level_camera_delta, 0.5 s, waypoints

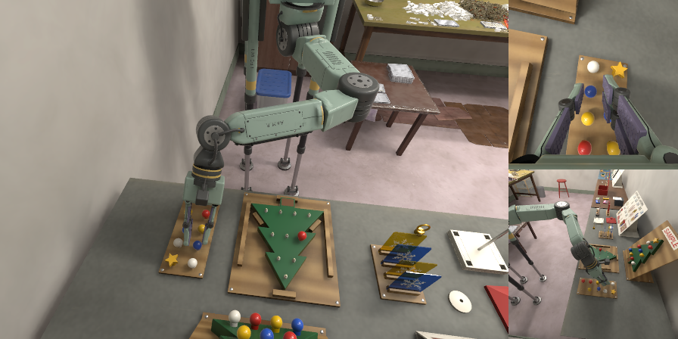R -113 572 300, -16 83 -53, -98 -18 1, 28. Camera 1392, 3 74 67, 100 -4 0

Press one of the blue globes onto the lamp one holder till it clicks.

R500526500
